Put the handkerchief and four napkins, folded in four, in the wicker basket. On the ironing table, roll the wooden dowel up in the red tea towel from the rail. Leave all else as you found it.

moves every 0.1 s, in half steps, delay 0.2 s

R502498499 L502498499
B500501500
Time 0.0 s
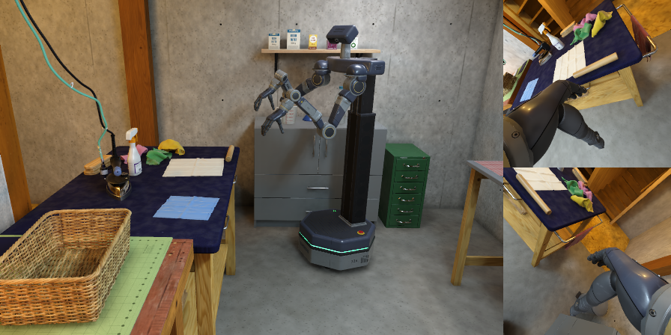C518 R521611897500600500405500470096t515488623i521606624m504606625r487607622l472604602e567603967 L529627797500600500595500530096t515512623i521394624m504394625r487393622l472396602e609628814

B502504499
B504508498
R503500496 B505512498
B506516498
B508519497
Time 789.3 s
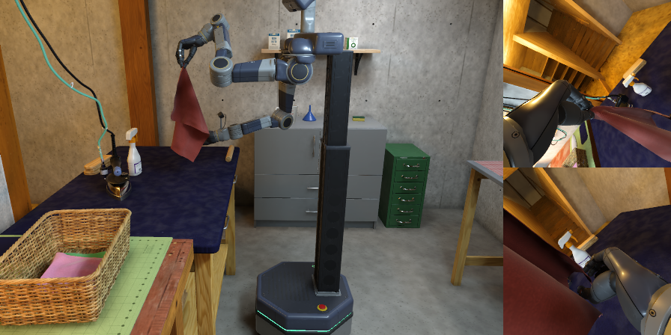C518 R422618707430527434432500573029t515525624i521569625m504569625r488569621l472571609e540601766 L424526694473591469596523484000t515459626i522449626m504452626r487453622l473452609e471529642

hold
hold
hold
hold
hold
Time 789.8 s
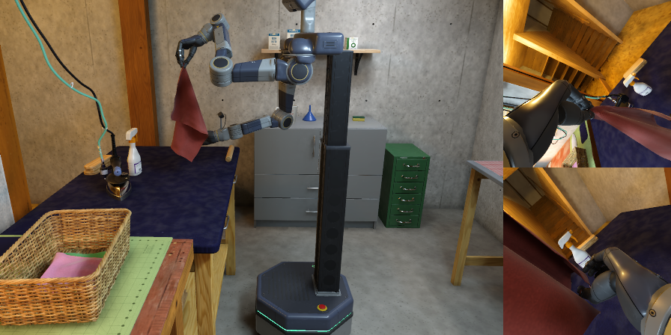C518 R423618707430527434432500573029t515525624i521569625m504569625r488569621l472571609e540601766 L424526694473591469596523484000t515459626i522449626m504452626r487453622l473452609e471529642

hold
hold
hold
hold
hold
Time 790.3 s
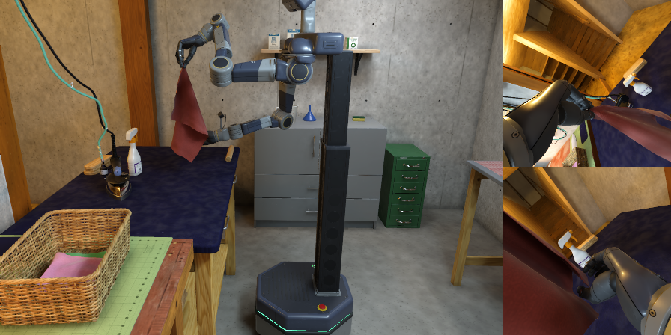C518 R423618707430527434432500573029t515525624i521569625m504569625r488569621l472571609e540601766 L424526694473591469596523484000t515459626i522449626m504452626r487453622l473452609e471529642

hold
hold
hold
hold
hold
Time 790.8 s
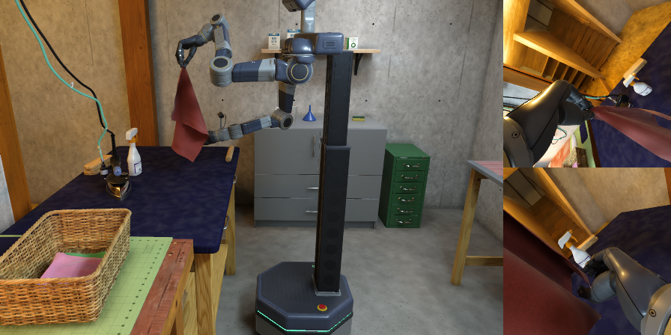C518 R423618707430527434432500573029t515525624i521569625m504569625r488569621l472571609e540601766 L424526694473591469596523484000t515459626i522449626m504452626r487453622l473452609e471529642

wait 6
R502500499
R499500498t500504500i500497500m500496500r500496500l500495500
Rt500505500m500495500r500495500
Rt500505500i500497500m500495500r500495500l500495500
Rt500504500i500497500m500495500r500495500l500495500
Rt500504500i500497500m500495500r500495500l500495500
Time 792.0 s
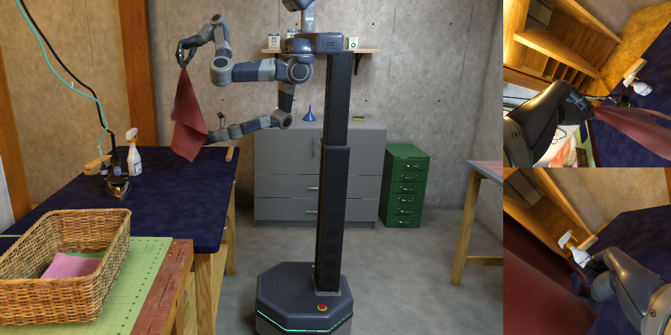C518 R422618707430527434432500573022t515528624i521566625m504565625r488566621l472567609e539601766 L424526694473591469596523484000t515459626i522449626m504452626r487453622l473452609e471529642

Rt500504500i500496500m500495500r500495500l500495500
Rt500504500i500496500m500495500r500495500l500495500
Rt500504500i500496500m500495500r500495500l500495500
Rt500504500i500496500m500495500r500495500l501495500
Rt500505500i500496500m500494500r500495500l501495500
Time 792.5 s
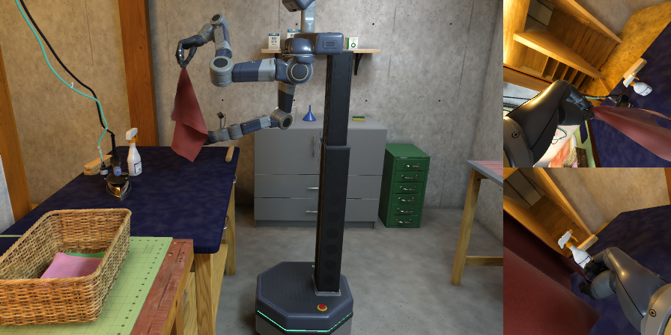C518 R422618707430527434432500573010t515534624i521561625m504558626r488558622l472560609e539601766 L424526694473591469596523484000t515459626i522449626m504452626r487453622l473452609e471529642

Rt500505500i500496500m500494500r500495500l500495500
Rt500505500i500496500m500494500r500495500l500495500
Rt500505500i500496500m500495499r500495500l500495500
Rt500505500i500496500r500496500
Rt499506500i500495500r500497500
